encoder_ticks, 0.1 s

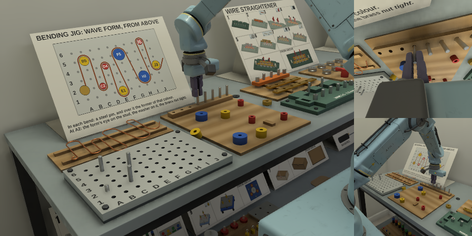R joints 15 42 23 90 -36 61 -2, 621 -1 61, -1 -1 -100, 3 -100 1, 7. Torso joints 458. Camera -156 589 368, 78 -51 -37, -57 -82 -6
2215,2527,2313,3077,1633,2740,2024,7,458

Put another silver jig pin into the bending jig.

2212,2499,2318,3075,1637,2774,2011,0,458
